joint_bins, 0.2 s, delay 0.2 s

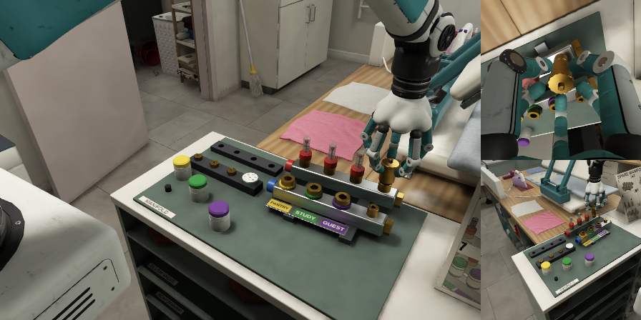R joints 22 59 67 0 55 150, 688 -250 126, 0 0 -100, -99 -14 0, 43, tips 0 -29 146, 28 -9 146, 18 24 146, -17 24 146, -28 -9 146. Torso joints 844. Base. Camera 40 -318 538, 69 46 -56, 53 -85 -3

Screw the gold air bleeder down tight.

128 128 128 127 128 48 71 128 128 128 128 128 129 128 128 128 128 128 128 128 128 129 128 128 128 128
